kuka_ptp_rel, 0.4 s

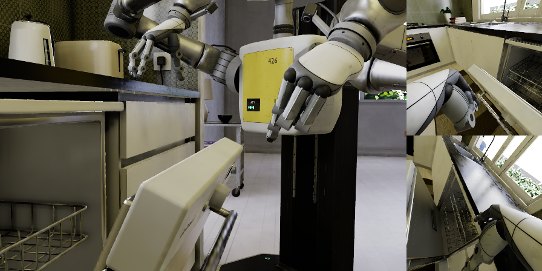R joints 106 42 -65 113 -102 98 -88, 487 18 913, 0 0 -100, 100 0 0, 104, tips 9 -10 133, 25 112 135, 7 113 135, -11 113 131. L joints 1 77 12 119 71 -66 66, 566 500 799, 18 -47 -87, -89 -46 7, 0, tips 23 -48 87, 19 -51 134, 6 -47 80, -11 -44 72. Torso joints 456. Camera 961 905 836, -56 -83 -7, -83 56 0

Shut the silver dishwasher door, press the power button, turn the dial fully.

L: PTP_REL {A1 2.39, A2 -8.93, A3 -4.84, A4 -5.25, A5 -7.22, A6 4.46, A7 10.48}
